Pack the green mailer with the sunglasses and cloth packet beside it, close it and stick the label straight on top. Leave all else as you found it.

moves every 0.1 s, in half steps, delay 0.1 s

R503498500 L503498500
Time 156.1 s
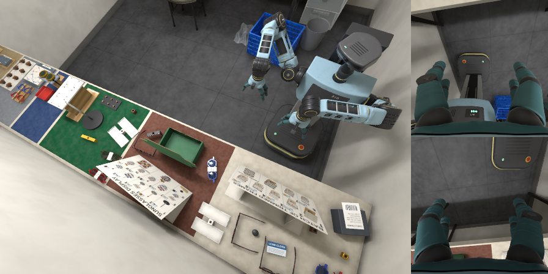C569 R548741409500600500582500443112t519434631i519566631m481566631r481434631e575693480 L589732346500600500418500557112t519566631i519434631m481434631r481566631e664691337

R503496500
R503492500e499494498 L503492500e498494501
R503486500e500486500 L503486500e500486500
R503476500e500476500 L503476500e500476500
R503468500e500468500 L503468500e499468498
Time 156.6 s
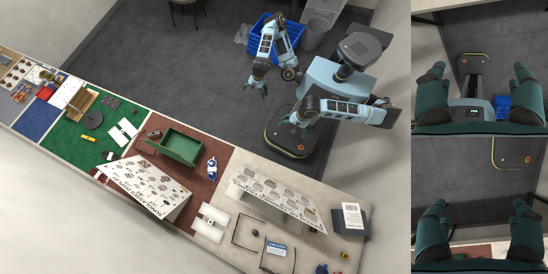C569 R548740409500600500582500443112t519434631i519566631m481566631r481434631e575692480 L589731346500600500418500557112t519566631i519434631m481434631r481566631e664691337

R503460500e500460500 L503460500e499462498
R503452500e500454500 L503452500e500454500
R503444500e499448498 L503444500e498450501
R503436500e499444498 L503436500e498446504
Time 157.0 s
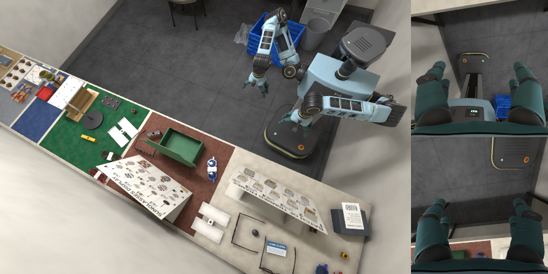C569 R548733409500600500582500443112t519434631i519566631m481566631r481434631e575684480 L589724346500600500418500557112t519566631i519434631m481434631r481566631e664682337

R503432500e500442497 L503432500e496444505
R503436500e500444500 L503438500e497444502
R503440500e500444500 L504440502e498444501
R503444500e500444500 L504444502e500446500
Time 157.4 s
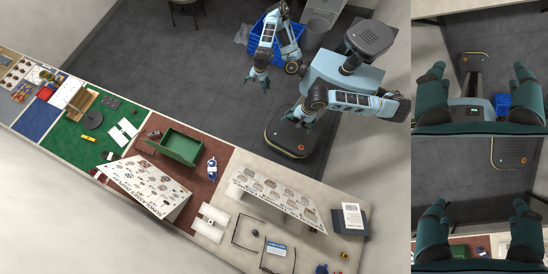C569 R548722409500600500582500443112t519434631i519566631m481566631r481434631e575674480 L589713346500600500418500557112t519566631i519434631m481434631r481566631e663673338

R503444500e500446500 L503444500e500446500
R503444500e500446500 L503444500e498446501
R503446500e498446501 L503446500e498446501
R503444500e500446500 L503446500e500446500
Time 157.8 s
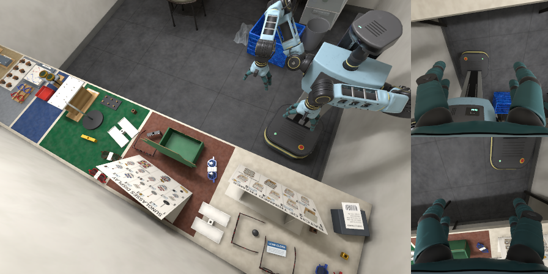C569 R548713409500600500582500443112t519434631i519566631m481566631r481434631e575665480 L589704346500600500418500557112t519566631i519434631m481434631r481566631e663664338

R503446500e498446501 L503446500e499446498
R503442500e500444500 L503444500e499446498
R503440500e499444498 L503442500e498444501
R503442500e500444500 L503442500e498446501
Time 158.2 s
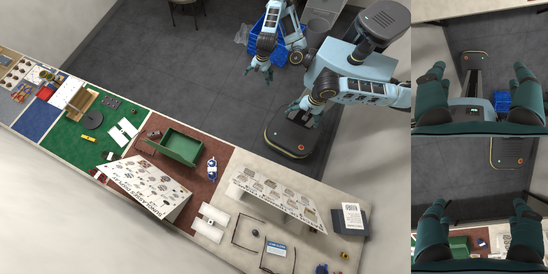C569 R548704409500600500582500443112t519434631i519566631m481566631r481434631e575656480 L589695346500600500418500557112t519566631i519434631m481434631r481566631e663655338

R503444500e500446500 L504444502e500446500
R504446502e500446500 L504446502e499446498
R503444500e500446500 L504444499e500446500
R503444500e499446498 L504444499e498446501
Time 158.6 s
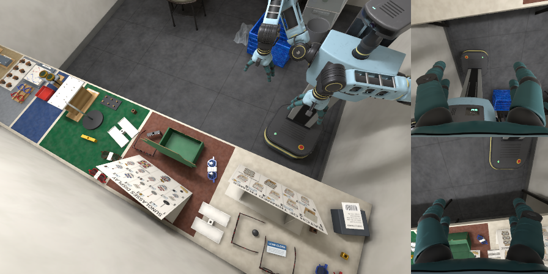C569 R548695409500600500582500443112t519434631i519566631m481566631r481434631e575647480 L589686346500600500418500557112t519566631i519434631m481434631r481566631e663646338

R503444500e499446498 L503444500e498448501
R503446500e497446500 L503446500e498448501
R504446502e498446501 L503446500e497448500
R504444502e500446500 L503444500e498446501
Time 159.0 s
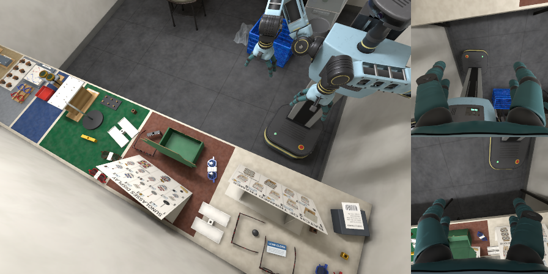C569 R548686409500600500582500443112t519434631i519566631m481566631r481434631e575638480 L589677346500600500418500557112t519566631i519434631m481434631r481566631e663637338

R503444500e500446500 L504444502e500446500
R503444500e499446498 L504446502e500446500
R503444500e499446498 L504444502e500446500
R503446500e497446500 L503446500e499446498
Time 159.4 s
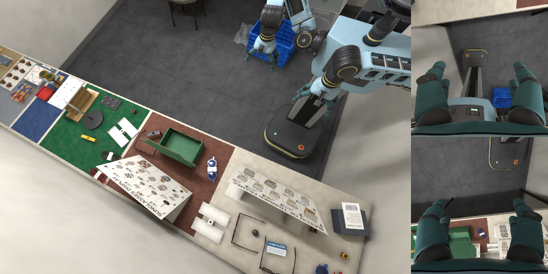C569 R548677409500600500582500443112t519434631i519566631m481566631r481434631e575629480 L589668346500600500418500557112t519566631i519434631m481434631r481566631e663628338

R503442500e499444498 L503442500e498444501
R503442500e499444498 L503442500e498444501
R506442501e500444500 L504442499e498444501
R506444501e500444500 L506444501e499446498
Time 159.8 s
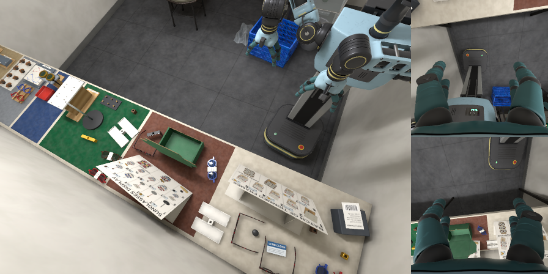C569 R548669409500600500582500443112t519434631i519566631m481566631r481434631e575622480 L589660346500600500418500557112t519566631i519434631m481434631r481566631e663621338

R504444502e500444500 L506444501e499446498
R503442500e499444498 L504444502e497446500
R503444500e497444500 L503446500e498446501
R503444500e497444500 L503446500e498446501
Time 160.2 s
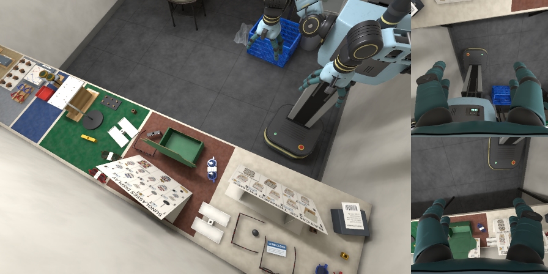C569 R548659409500600500582500443112t519434631i519566631m481566631r481434631e575611480 L589650346500600500418500557112t519566631i519434631m481434631r481566631e663610338

R503444500e499444498 L503444500e498446501
R503442500e499444498 L504442502e498446501
R506444501e499446498 L506444501e498446501
R506450501e498448501 L506450501e499448498
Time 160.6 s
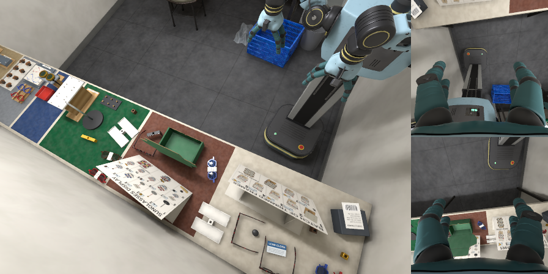C569 R548651409500600500582500443112t519434631i519566631m481566631r481434631e575604480 L589642346500600500418500557112t519566631i519434631m481434631r481566631e663603338

R504458502e497450502 L504458499e499448496
R503466500e496458501 L503468500e499458496
R503474500e497470500 L503476500e499472498
L503484500e498486501
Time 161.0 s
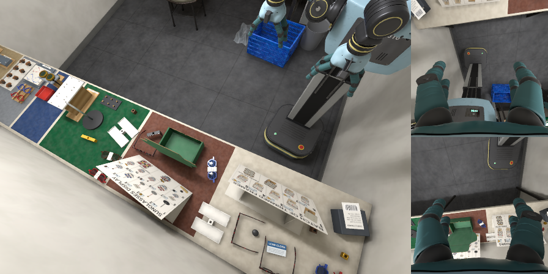C569 R548643409500600500582500443112t519434631i519566631m481566631r481434631e575594480 L589634346500600500418500557112t519566631i519434631m481434631r481566631e664593337

hold
hold
hold
hold
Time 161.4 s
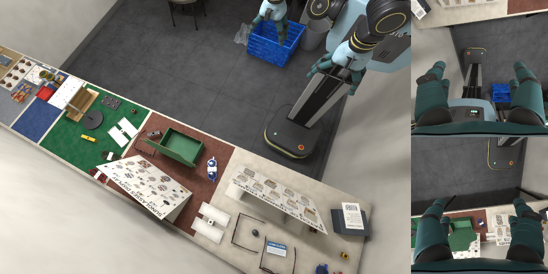C569 R548642409500600500582500443112t519434631i519566631m481566631r481434631e575594480 L589633346500600500418500557112t519566631i519434631m481434631r481566631e664592337

B501499499
B505498498
B511496496
B517493493
B522490490
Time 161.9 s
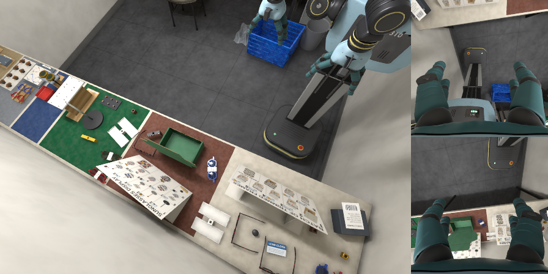C569 R546641409500600500582500443112t519434631i519566631m481566631r481434631e573594479 L587633345500600500418500557112t519566631i519434631m481434631r481566631e661593336

B527488488
B532487486
B537485485
B541482483
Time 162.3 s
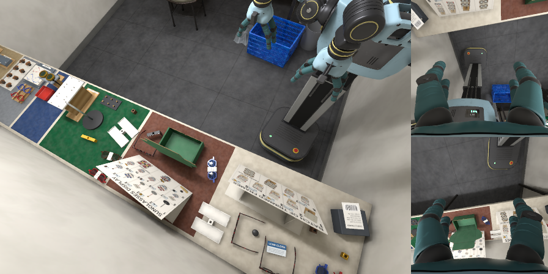C569 R533642405500600500580500439112t519434631i519566631m481566631r481434631e562594474 L571633340500600500420500561112t519566631i519434631m481434631r481566631e642593327

B545480481
B548479479
B551478478
B554477477
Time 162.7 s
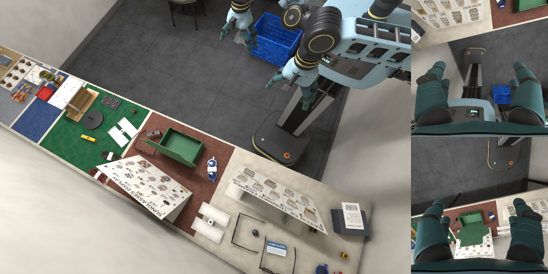C569 R513642402500600500576500435112t519434631i519566631m481566631r481434631e546594468 L547633334500600500424500565112t519566631i519434631m481434631r481566631e617593317

B556476476
B557475475
B558474475
B559474475
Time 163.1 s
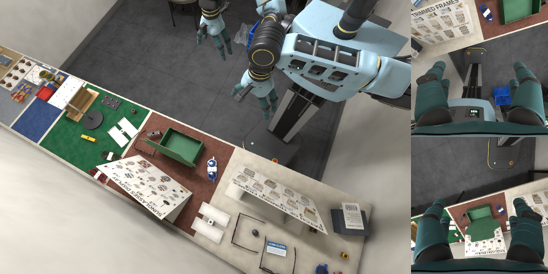C569 R492642399500600500571500430112t519434631i519566631m481566631r481434631e531594464 L522633329500600500429500570112t519566631i519434631m481434631r481566631e594593308

R504498502 B559474474
B558474475
B557475476
B555476476
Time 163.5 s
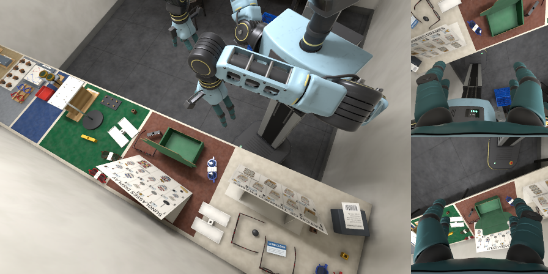C569 R463642398500600500565500424112t519434631i519566631m481566631r481434631e506594459 L487633326500600500435500576112t519566631i519434631m481434631r481566631e553592298

B553477477
B550478478
B547480480
B543481481
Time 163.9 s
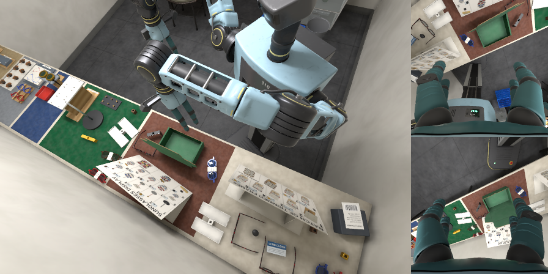C569 R441642398500600500560500420112t519434631i519566631m481566631r481434631e488594457 L459633325500600500441500580112t519566631i519434631m481434631r481566631e525592293

B540483483
B535485485
B530487487
B525489489
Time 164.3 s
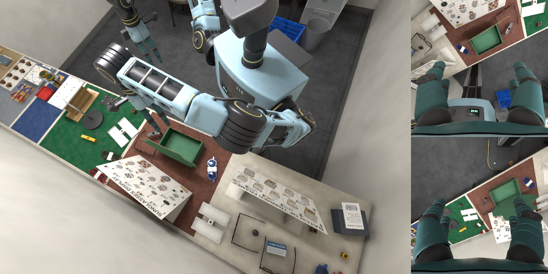C569 R424642400501600500555500417112t519434631i519566631m481566631r481434631e476594456 L439633326500600500445500583112t519566631i519434631m481434631r481566631e504592290

B520492492
B515494494
B509496496
hold
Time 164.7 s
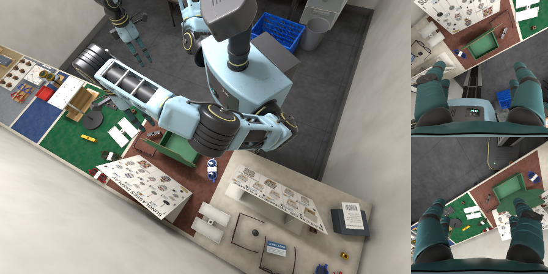C569 R417642401500600500554500416112t519434631i519566631m481566631r481434631e471594456 L430633327500600500447500585112t519566631i519434631m481434631r481566631e496592289

hold
hold
L506500501
L498506507506502501500
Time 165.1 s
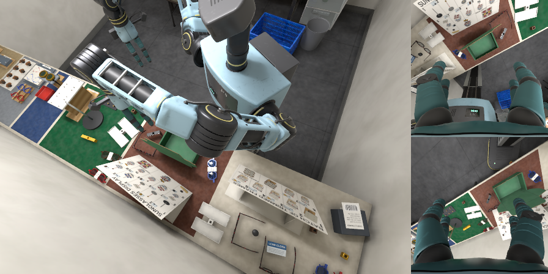C569 R417641401500600500553500415112t519434631i519566631m481566631r481434631e470594456 L430633327500600500447500585112t519566631i519434631m481434631r481566631e495592289

L490514520515506504500
L487520540528512504500
L487526560542516509500e491522474
L488526581554518512500e489528466
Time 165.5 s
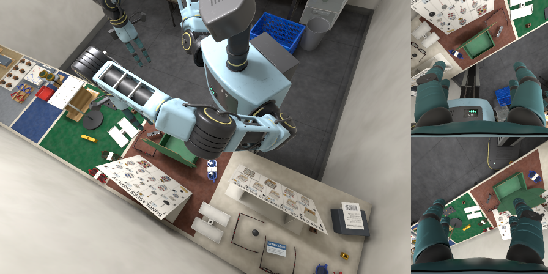C569 R416642401500600500553500415112t519434631i519566631m481566631r481434631e470594456 L428635331499600509450491586112t519566631i519434631m481434631r481566631e493595287

L487520600569518516500e488536457
L485508614582516519500e485546449
L481488622596510521500e484558442
L478464618605502524500e485568436
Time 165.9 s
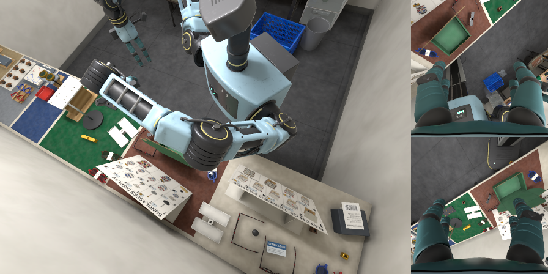C569 R417641401500600500553500415112t519434631i519566631m481566631r481434631e470594456 L425638349494588546461455581112t519566631i519434631m481434631r481566631e491601280

L473436605612490524500e489578431
L467412577617474523500e493588428
L457396539619458519500e499596428
L444394492617442513500e506606428
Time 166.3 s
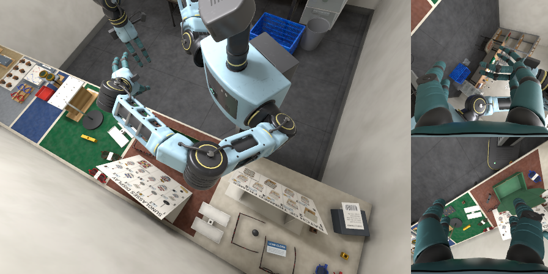C569 R417642401500600500553500415112t519434631i519566631m481566631r481434631e470594456 L420627367481544588466413536112t519566631i519434631m481434631r481566631e490614269

L430406440610428503500e515616429
L422436391601414492500
L421480350589404479500e530624440
L431530320574398465500e537620450
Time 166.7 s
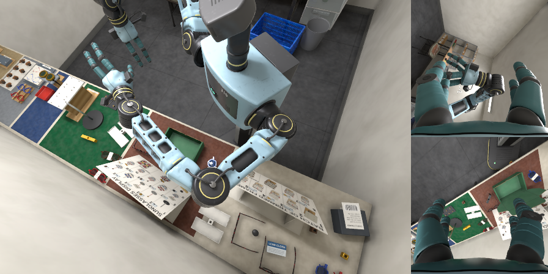C569 R417642401500600500553500415112t519434631i519566631m481566631r481434631e470594456 L407612358445490583467411467112t519566631i519434631m481434631r481566631e493631259

L450586303556398448500e547618455
L478636300543400433500e553616463
L512676304533406421500e559604469
L548700317524414412500e564590472
